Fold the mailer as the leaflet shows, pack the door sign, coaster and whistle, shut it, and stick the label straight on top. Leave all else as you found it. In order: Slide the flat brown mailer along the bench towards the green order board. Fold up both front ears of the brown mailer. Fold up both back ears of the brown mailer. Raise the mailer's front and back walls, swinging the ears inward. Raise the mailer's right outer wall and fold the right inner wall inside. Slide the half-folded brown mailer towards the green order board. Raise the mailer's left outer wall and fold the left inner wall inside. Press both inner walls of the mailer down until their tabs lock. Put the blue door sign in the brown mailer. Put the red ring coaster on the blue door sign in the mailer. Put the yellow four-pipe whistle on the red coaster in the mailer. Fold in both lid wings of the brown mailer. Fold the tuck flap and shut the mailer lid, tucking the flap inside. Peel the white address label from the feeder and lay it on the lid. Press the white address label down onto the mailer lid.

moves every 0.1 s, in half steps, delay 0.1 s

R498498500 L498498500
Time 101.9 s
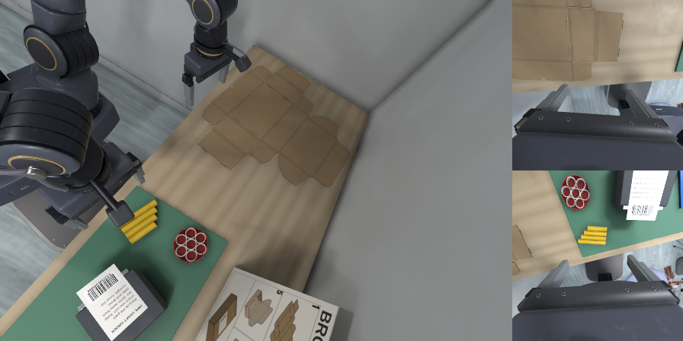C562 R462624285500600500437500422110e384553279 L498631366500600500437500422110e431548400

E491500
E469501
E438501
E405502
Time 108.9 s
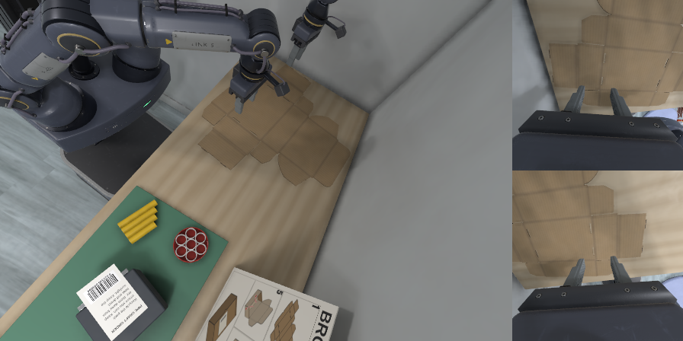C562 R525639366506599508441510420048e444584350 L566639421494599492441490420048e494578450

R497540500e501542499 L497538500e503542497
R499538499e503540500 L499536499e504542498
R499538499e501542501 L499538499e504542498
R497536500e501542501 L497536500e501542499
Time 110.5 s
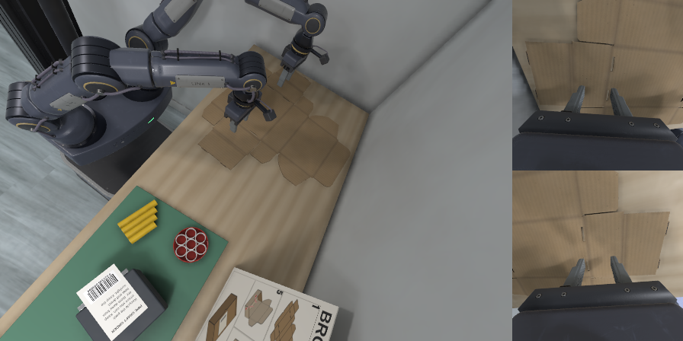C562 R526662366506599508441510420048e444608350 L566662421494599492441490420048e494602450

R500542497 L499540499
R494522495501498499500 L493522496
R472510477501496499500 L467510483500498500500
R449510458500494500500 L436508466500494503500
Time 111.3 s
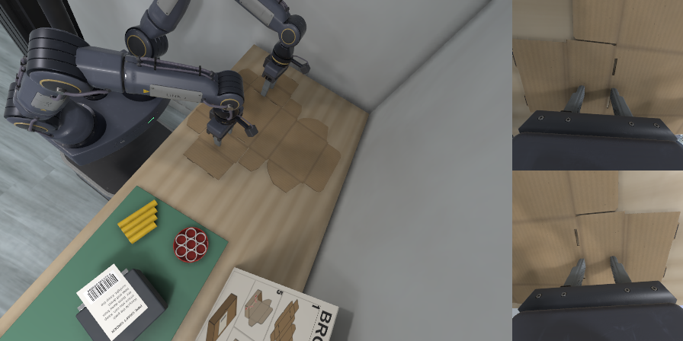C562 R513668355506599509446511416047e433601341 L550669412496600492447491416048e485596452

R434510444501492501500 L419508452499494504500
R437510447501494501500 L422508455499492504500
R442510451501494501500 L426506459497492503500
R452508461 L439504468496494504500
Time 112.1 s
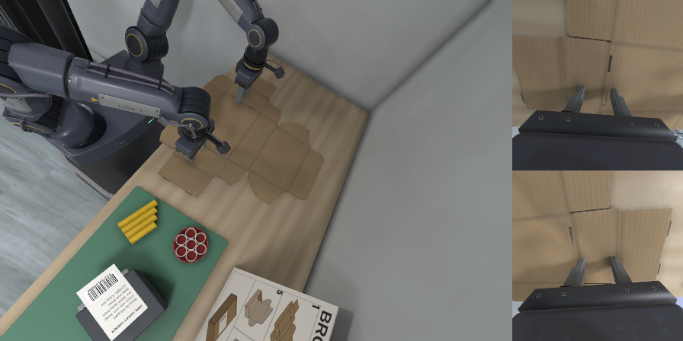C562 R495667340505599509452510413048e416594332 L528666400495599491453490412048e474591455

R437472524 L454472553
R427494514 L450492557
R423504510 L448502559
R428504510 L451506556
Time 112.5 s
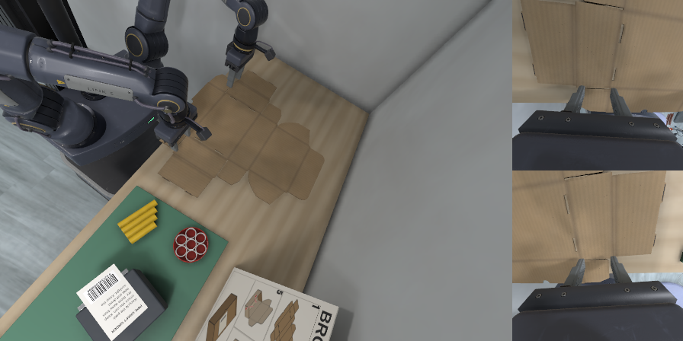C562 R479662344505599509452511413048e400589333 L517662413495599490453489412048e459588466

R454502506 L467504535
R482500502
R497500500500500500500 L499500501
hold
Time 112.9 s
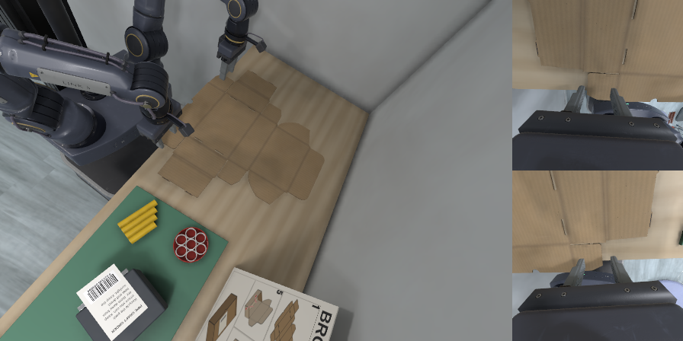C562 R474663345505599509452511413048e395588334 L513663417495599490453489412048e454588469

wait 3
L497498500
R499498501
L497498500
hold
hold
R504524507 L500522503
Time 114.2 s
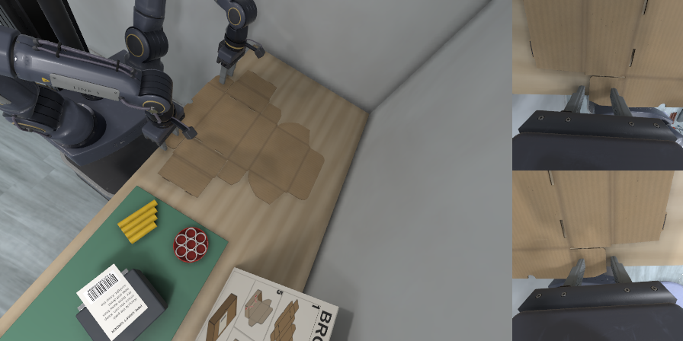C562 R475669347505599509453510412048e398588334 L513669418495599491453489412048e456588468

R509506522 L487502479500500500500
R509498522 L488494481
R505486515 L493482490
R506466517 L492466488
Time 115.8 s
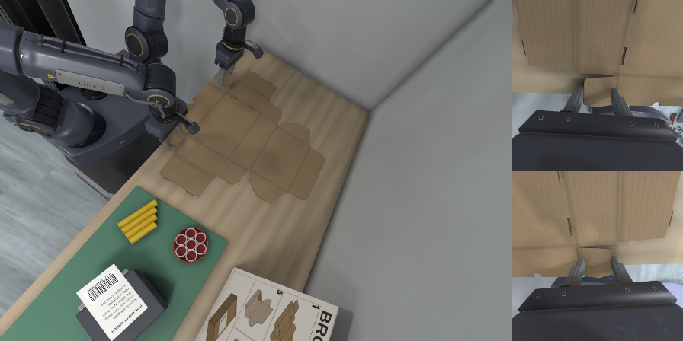C562 R477666350504600509453510412050e399588334 L511666415495599491453489412050e455588468

R524464550524500486500 L473464453478500512500
R524472550528500485500 L473472453472500515500
R524482550528500485500 L473482450472500515500
R523496549526500486500 L474496454474500514500
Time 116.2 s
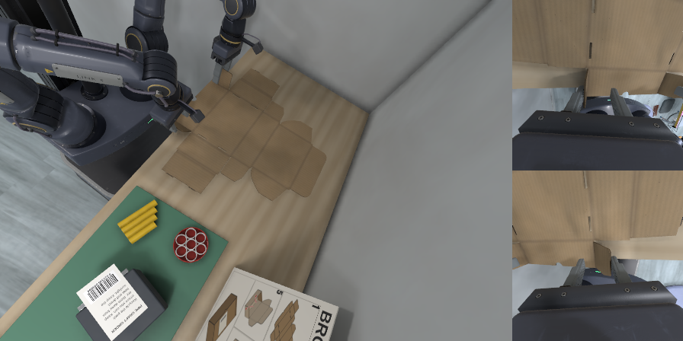C562 R482659359512597523454526415048e398588334 L506658406488597477455474415048e454588469

R518510539522500488500 L476510461479500511500
R515524533 L480522468486500506500
R512530528 L483530474
R508530521 L489530482
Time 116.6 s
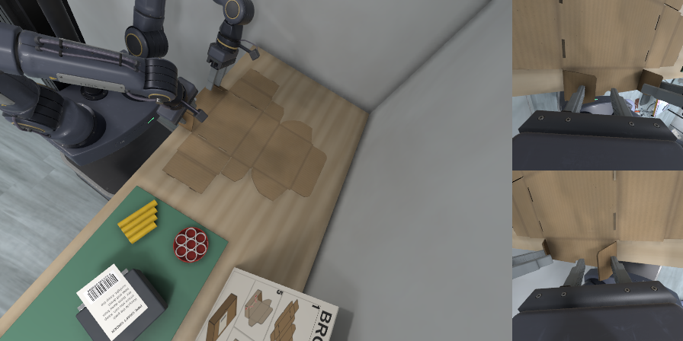C562 R487661369520591537457542420048e401589333 L501661396480591463457458420048e456588468

R502520510 L494518492
R490480485496500502500 L505478515504500498500
R479440458490500505500 L520438537510500495500
R481422441485500508500 L537424545517500491500
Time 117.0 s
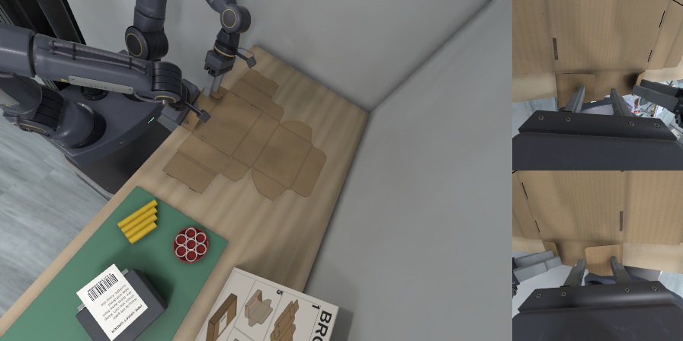C562 R487663370519591536457541420048e402589334 L501662396480591464457459420048e456588468

R495434432479500511500 L552434541522500488500
R523464426482500511500 L572464523521500489500
R547492423486500509500 L589492504515500492500
R561512428489500506500 L594514489511500494500
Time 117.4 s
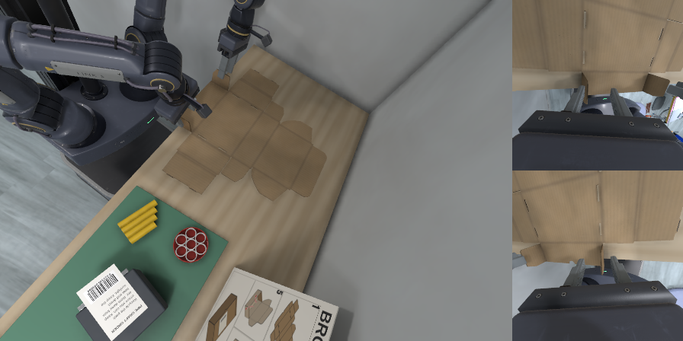C562 R487649355513596524454527415048e402589334 L513649404488596477455474415048e459588466

R565518430490500505500 L594520484508500494500
R565520433490500505500 L591520481508500494500
R567522434490500505500 L593520480508500494500
R568522432492500503500 L594522481508500494500
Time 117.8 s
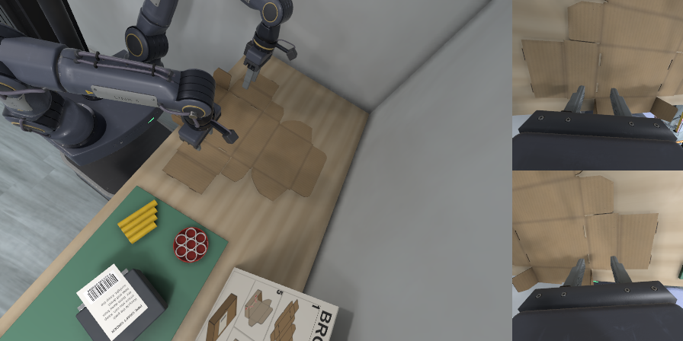C562 R503654338508598516453517413048e422597332 L536653400491598485454483413048e479592452

R567524434492500503500 L591524481507500496500
R559536443493500502500 L579536480507500496500
R552548456494500500500 L564548481
R529532475 L535532489
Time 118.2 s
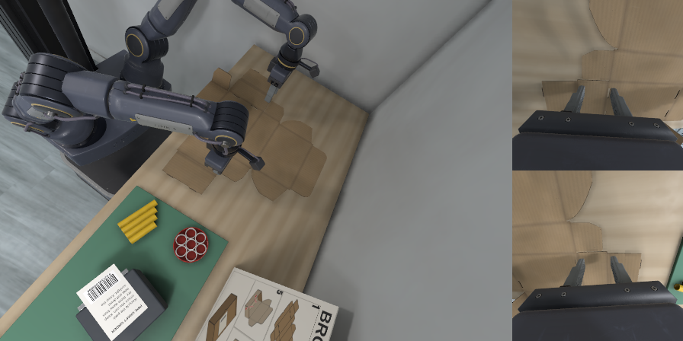C562 R516659326505599511453512412048e435606331 L553659396493599490453488413048e490598443

R507510493 L511510497500500497500
R497496500499500499500
hold
R499500501
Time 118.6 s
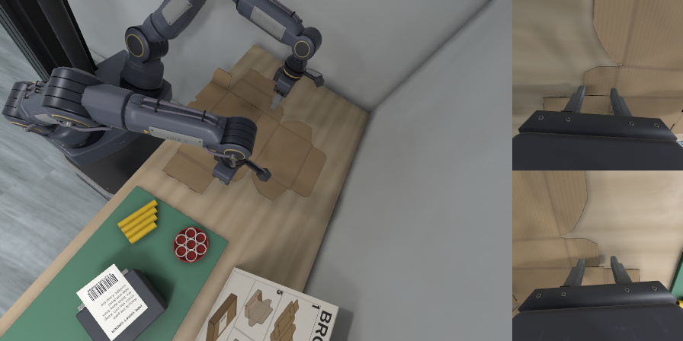C562 R520664323505599509453511412048e439610330 L558663395495599490453489412048e494601440

R500500503 L499498501
R506498511 L507498510
R513500518 L515502516
R510518515 L509518511
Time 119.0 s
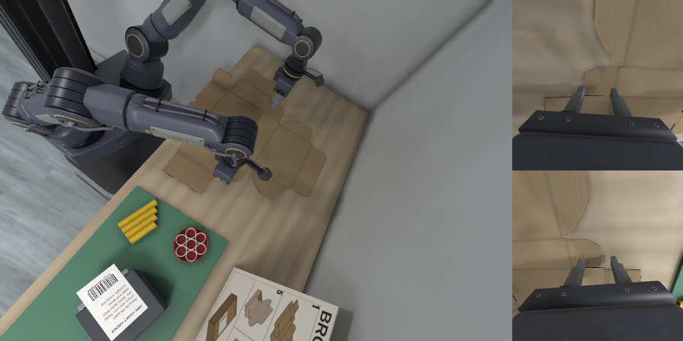C562 R521664323505599509453511412048e440611331 L559663396495599490453489413048e494601440

R504534507 L500532500
R500530503 L496528496
R500516506 L496516493
R505506515 L491506486
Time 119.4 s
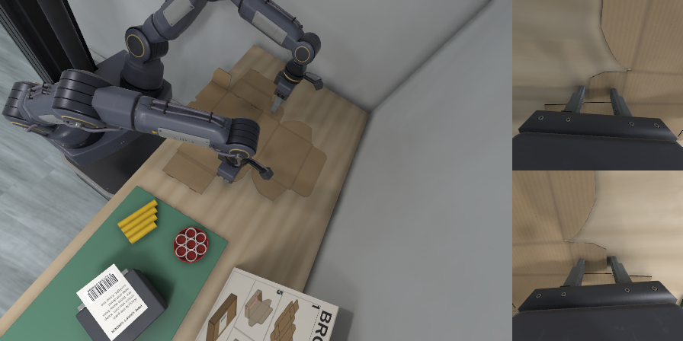C562 R523669326505599509453511412048e442612332 L561669396495599490453489412048e495602441

R509506522 L485502478
R509498522503500500500 L485494478
R506486514 L492484488
R506466517 L491466483
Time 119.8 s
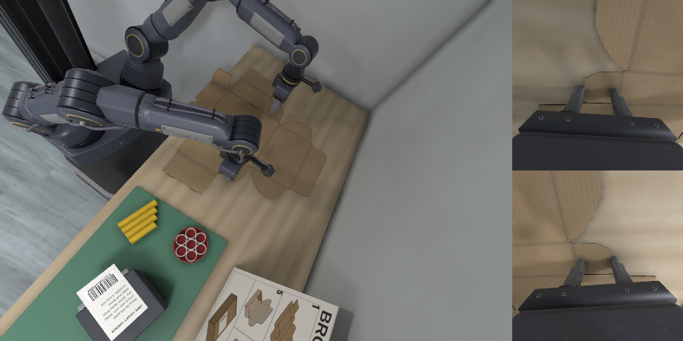C562 R524669327504600508452509412049e443613333 L559669395496600492453491412049e495602439

R506452522 L487452479
R513448534 L480446468
R513456534 L479454467
R496484499 L499482501
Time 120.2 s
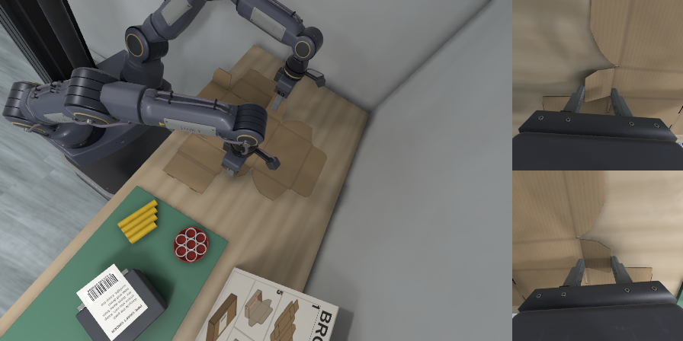C562 R525660330504600508452509413049e446614336 L558660392496600492453491412049e494601438

R476518458 L521516542
R474544454 L521546545
R485558481 L506560520
R502542510 L493540490
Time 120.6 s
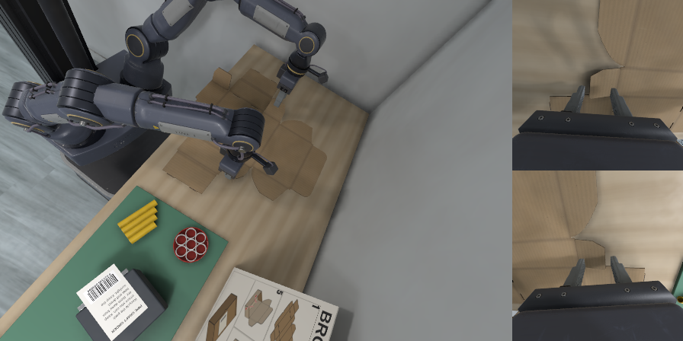C562 R522665325505599509453511412048e442612332 L561665397495599491453489412048e495602441

R515506531 L482504470
R515476536501500499500 L479476464
R512460531506500497500 L482460470496500502500
R520456543515498492500 L474456457485500508500
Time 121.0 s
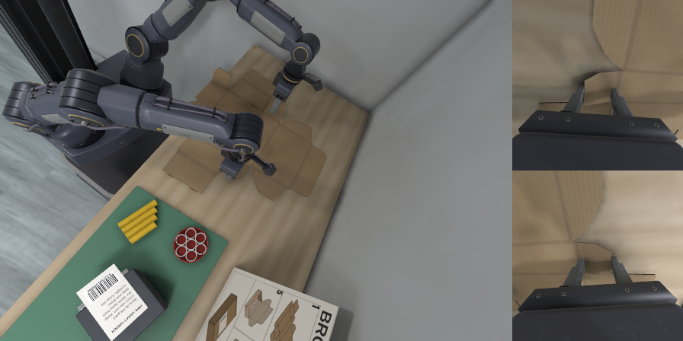C562 R524666328505599509452510413049e444613334 L559666394495600491453490412049e494602439

R525466553522498488500 L471464449476500514500
R526474551528500485500 L473472450472500515500
R523480552529500483500 L470480450472500515500
R523496546526500486500 L471494454474500514500
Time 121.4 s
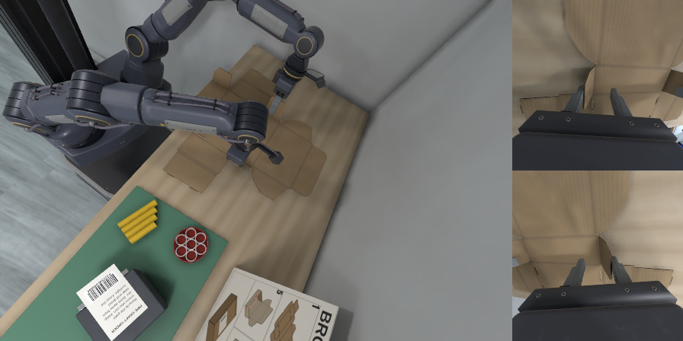C562 R530658339514596525455529416048e445614334 L553658383486596475455471415048e495602440

R520510540522500488500 L476510458478500512500
R515524533512500492500 L482524467488500508500
R511530526 L483530474
R508532521 L487530482
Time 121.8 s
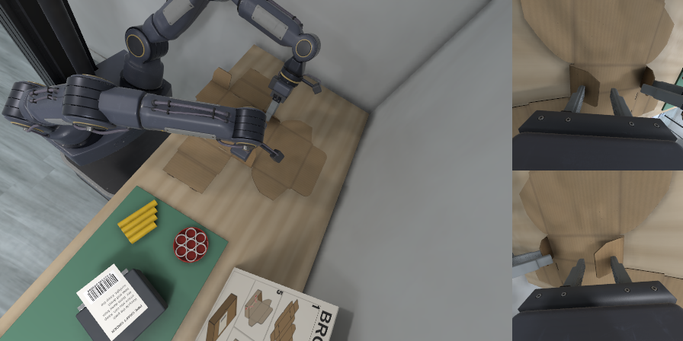C562 R534660347520591537457542420048e444614332 L549660375480591463457458420048e496603440

R503526511 L491526489
R502512504 L494514495
hold
hold
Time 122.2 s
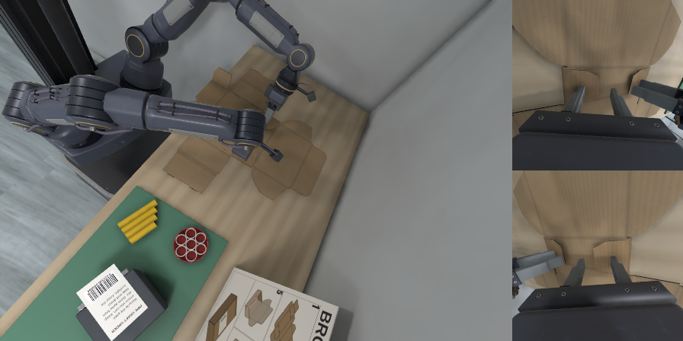C562 R535665350520591537457542420048e445615333 L548665373480591463457458420048e496603440

R488480486493500504500 L506482517506500497500
R479460472483500509500 L515462533511500494500
R466458472473502505500 L521464539522500491500
R457476482469502501500 L521482533531502490500
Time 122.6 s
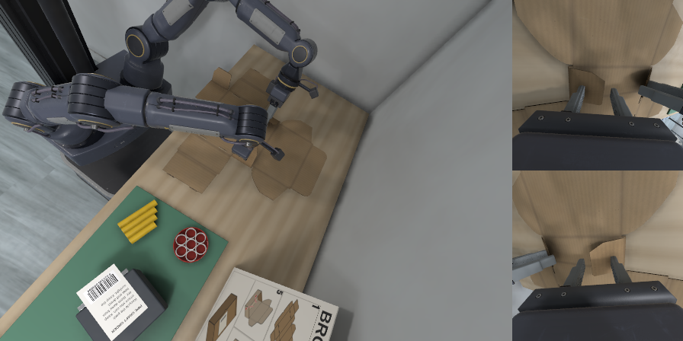C562 R533661347517593531456536418048e446615335 L550661376482593467456462418048e495602440

R450486492467504497500 L522500523534502493500
R445492498466504493500 L523512519535502497500
R443492502467502491500 L525516517535502497500
R442494504468502490500 L522514515532502497500
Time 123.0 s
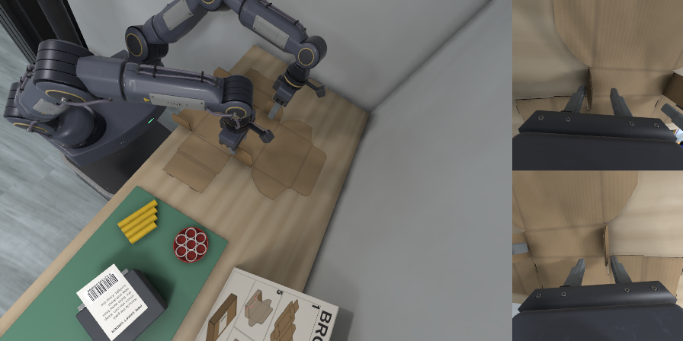C562 R523658345519598507454516413048e434602339 L555661382486599491454485412048e498605431

R441496511471504487500 L512508508521502498500
R438498516474504481500 L503502503
R440502523479502475500
R440504529482500472500
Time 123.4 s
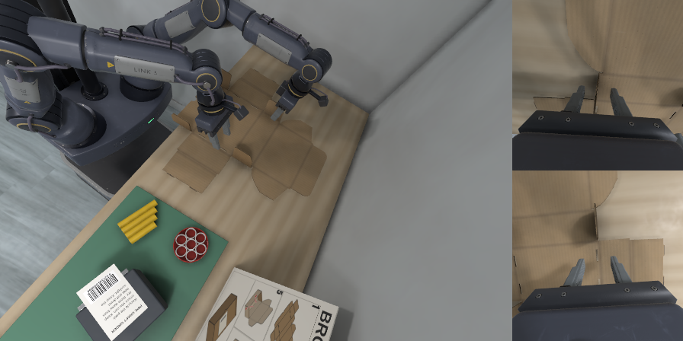C562 R509657347532593483452501412048e411589345 L558663384487599507453500412048e501610424

R440506529483500471500
R440506532483500471500
R439504533483500471500 L497498500
R439506533485500469500
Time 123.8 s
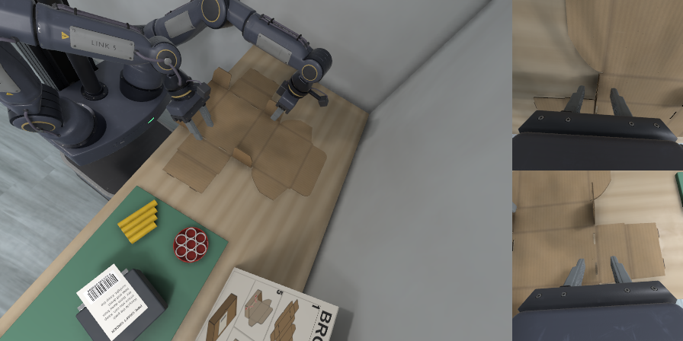C562 R499658353549583473452500412048e398585347 L558663384487599506453500412048e501610424

R442512533485500472500
R445518536485500472500
R468512522491502483500
hold
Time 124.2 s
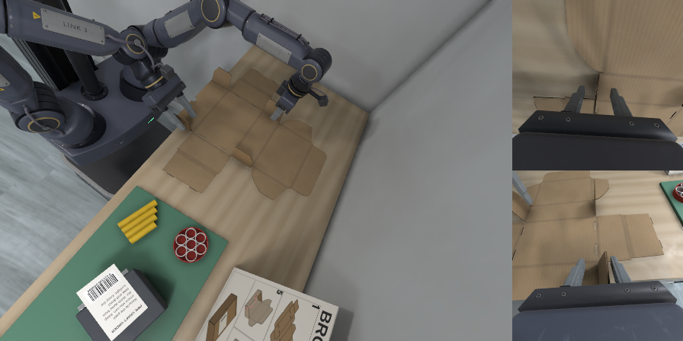C562 R486661361566566465453500412048e387584349 L558663384487599506453500412048e501610424

R497500500500500500500
R499498499500500500460 L497498500500500500460
R497498500500500500460 L497498500500500500460
R499498501500500500460 L497498500500500500460
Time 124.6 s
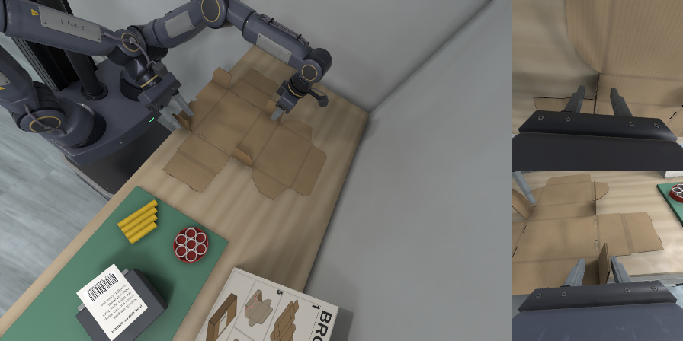C562 R485661362568564464453500412048e387584350 L558663384487599506453500412048e501610424

hold
R499500499500500500460
R499500499500500500469
hold
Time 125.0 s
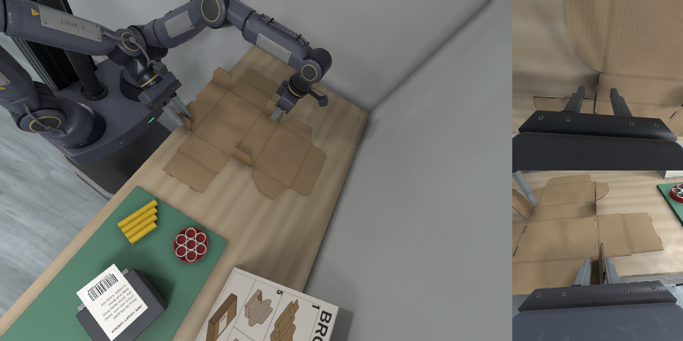C562 R485662362567564464453500412017e387584350 L558663384487599506453500412048e501610424

hold
L500498500500500500467
hold
hold
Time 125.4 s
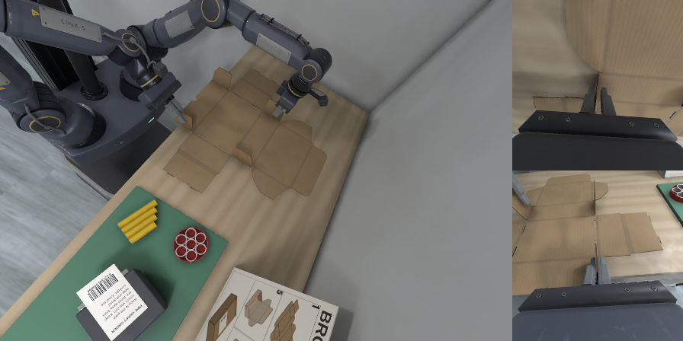C562 R485662362567564464452500412002e387584350 L558663384487599506453500412006e501610424

hold
hold
hold
L497498500
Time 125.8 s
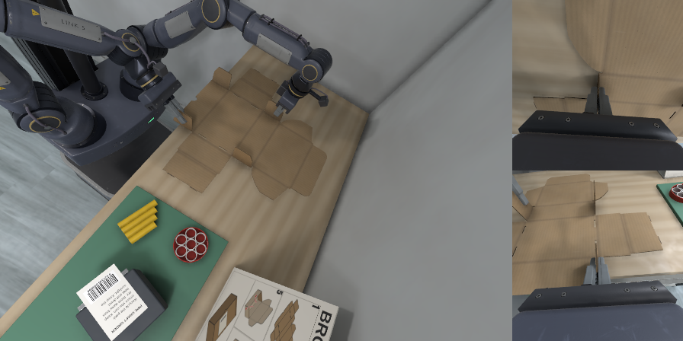C562 R485662362567564463452500412002e387584350 L558663384487599507453500412002e501610423

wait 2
R501498499509500514500 L496496502494500489500
R507496496515500528500 L492494503489500479500
R508496494517500532500 L490492505488500478500
R510496495518500533500 L490494505488500478500
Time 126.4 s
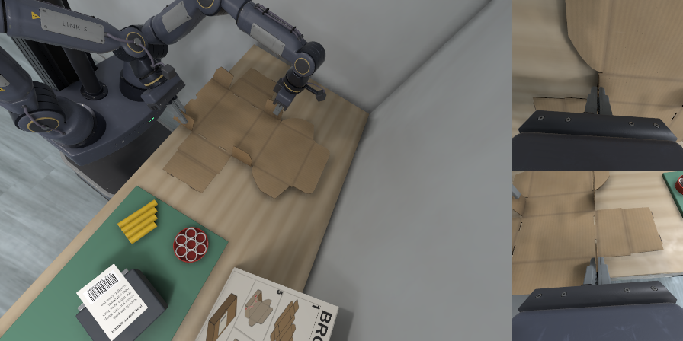C562 R486661361558575469453500412002e388584348 L558662384498600502453500412002e497605428

R511496494518500533500 L490494505488500478500
R511498494518500533500 L489494503488500478500
R511498494518502533500 L489494503485500478500
R511500494518502533500 L489494503485502478500
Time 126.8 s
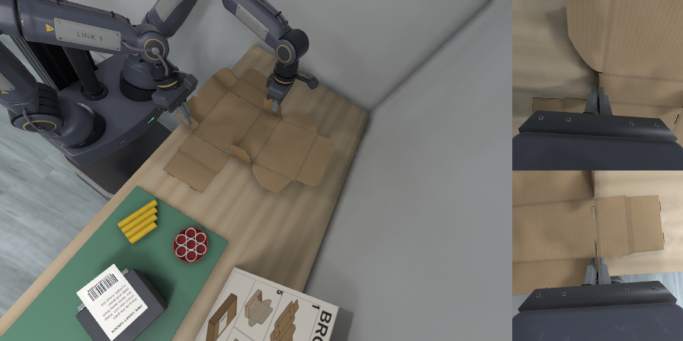C562 R488660360537591480453500412002e394585347 L556660385515599493453501412002e487597437

R512500492518500533500 L487494505488500478500
R512502492517500532500 L487494505488500478500
R512502492518502530500 L487496505488502478500
R511504494518502533500 L487496505488502478500
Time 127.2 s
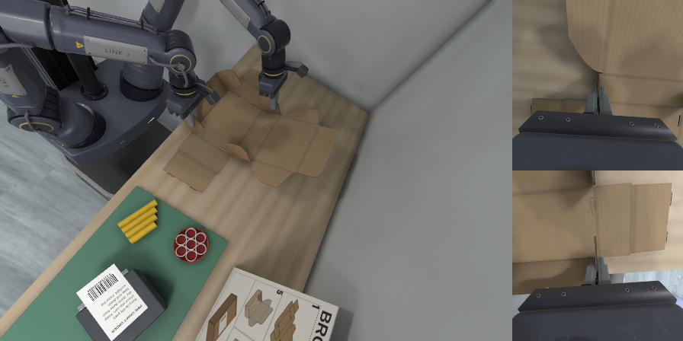C562 R491659358512599493453500412002e407587346 L554658386532593483453500412002e478592446

R512504492518502533500 L487498505488500478500
R512504492517502532500 L486498506487500479500
R511506494517502532500 L486498506488500478500
R510506495517502529500 L487500505489502479500
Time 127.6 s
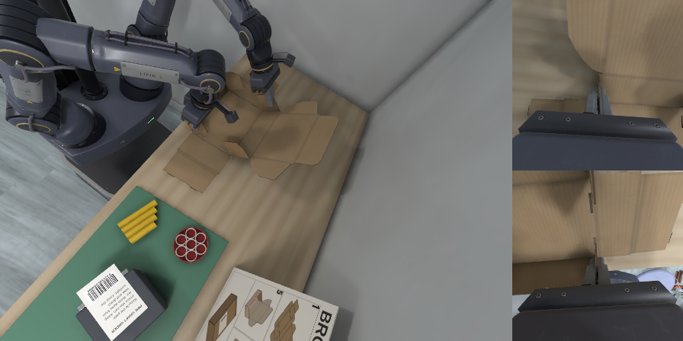C562 R494660357487599507453500412002e422593345 L552657388548584475453500412002e470589454

R507504496511502518500 L490502502492502488500
R503502500504500507500
hold
L496504499
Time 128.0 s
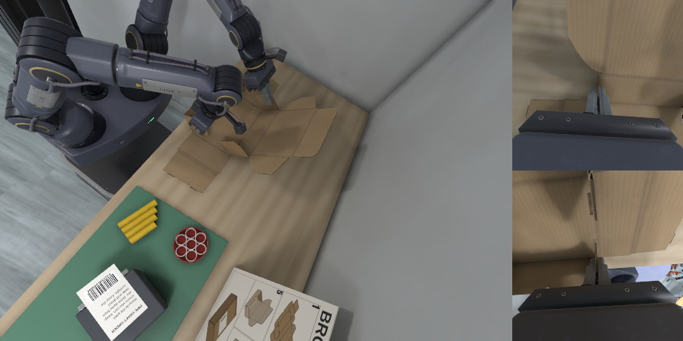C562 R495660356476596513453500412002e431599344 L551656388555579471453500412002e466588458

R500502500500502500506 L494504500500502500506
R504504498 L493504502497500494500
R508506497 L490502505492500488500
R514512494 L487504505492502485500
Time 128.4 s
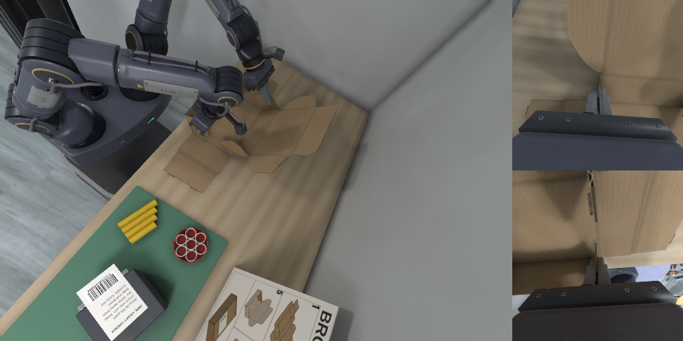C562 R495661356475596514453500412002e432599344 L551656388558576470453500411002e465588459

R518518492 L483506506491502483500
R521522489497502494506 L476512508
R521524489 L468520511500502500506
R519522491 L462526514502502504506
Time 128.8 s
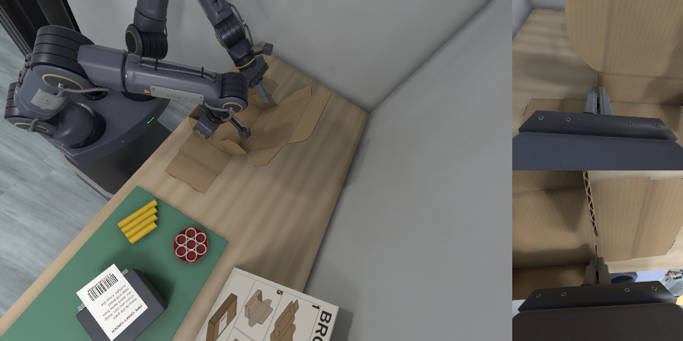C562 R498663354474596514454500411003e435601344 L548656390566567465453500411003e461588464

R517520494 L462530514
R513516495 L466532513
R510512498 L469530510
R507510498 L476524505
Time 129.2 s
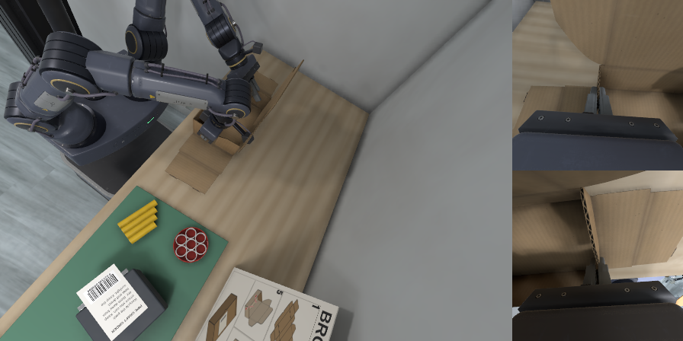C562 R500665353475596514454500411003e437603343 L542660394566566465453500412003e457588468

L483518503502502504500
L492512500497502494500
L494508497492502485500
L496508496
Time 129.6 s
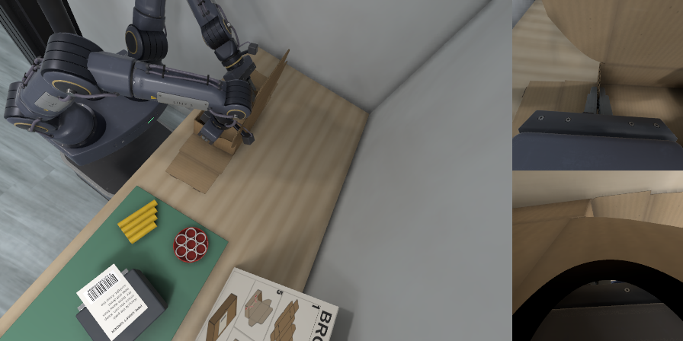C562 R501666353475596514453500412002e438604343 L540662395568564464453500412003e456588469

R501502501499502499500 L493510496496502493500
hold
hold
R501500501499502499539 L493510499496500496490
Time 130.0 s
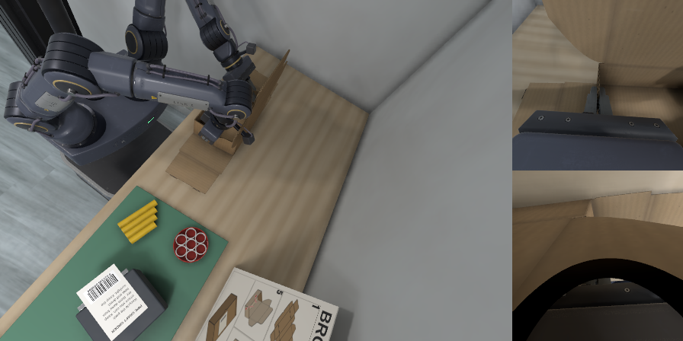C562 R501666353475596514454500411002e438604343 L540662394569562463453501412003e456588469

R501496501
R501492501
R501482501498502496540
R499450501494502489540 L493510499
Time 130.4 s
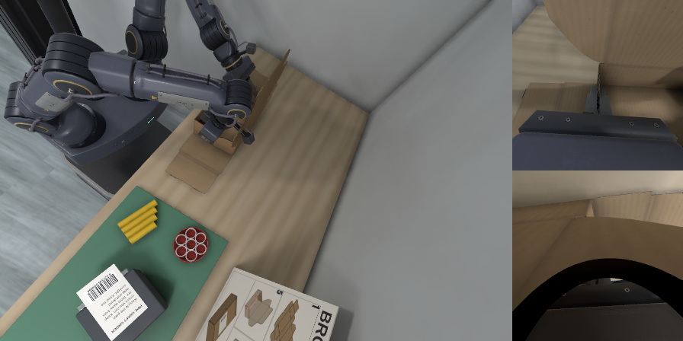C562 R501665353475596513454500411009e438604344 L540662394569562463453500412002e456588469

R494422497489500482528
R491412489491496478500
R489426474492496479500
R485460445495498482500
